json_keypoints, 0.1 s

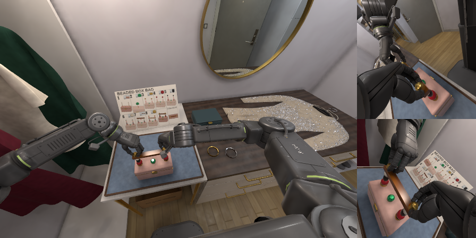R 434 -2 1052, -4 8 -100, 88 47 0, 15, tips 12 25 104, 20 53 105, 5 52 105, -9 35 47, -18 35 43. L 433 132 1052, -9 1 -100, 20 98 0, 15, tips 13 -26 104, 20 -54 105, 5 -53 105, -8 -36 47, -18 -35 43. Base. Camera 135 -14 1539, 70 -12 -71, -17 -98 0
{"right": {"points": [439.0, -11.8, 1171.3, 418.6, -10.2, 1051.7, 449.6, 6.4, 1051.8], "thumb": [12.3, 24.9, 104.1], "index": [19.8, 53.0, 105.1], "middle": [4.9, 52.3, 104.7], "ring": [-8.7, 34.9, 47.2], "little": [-18.0, 34.6, 43.0]}, "left": {"points": [443.6, 130.2, 1171.1, 436.5, 149.1, 1051.6, 429.6, 114.9, 1051.7], "thumb": [12.9, -26.0, 104.0], "index": [20.4, -54.0, 105.2], "middle": [5.4, -53.1, 104.7], "ring": [-8.1, -35.9, 47.1], "little": [-18.1, -34.9, 43.2]}, "base": [0.0, 0.0, 0.000]}

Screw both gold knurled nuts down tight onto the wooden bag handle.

{"right": {"points": [438.9, -12.1, 1171.6, 417.9, -9.8, 1052.1, 450.5, 5.9, 1052.1], "thumb": [12.3, 23.9, 104.1], "index": [19.6, 53.9, 105.0], "middle": [4.9, 53.3, 104.6], "ring": [-7.6, 33.8, 48.3], "little": [-17.3, 33.8, 43.5]}, "left": {"points": [443.5, 129.3, 1172.3, 437.5, 149.1, 1052.7, 428.5, 114.5, 1052.8], "thumb": [12.9, -25.0, 104.0], "index": [20.4, -55.0, 105.2], "middle": [5.4, -54.1, 104.7], "ring": [-8.4, -35.3, 47.3], "little": [-17.8, -34.9, 43.2]}, "base": [0.0, 0.1, 0.000]}
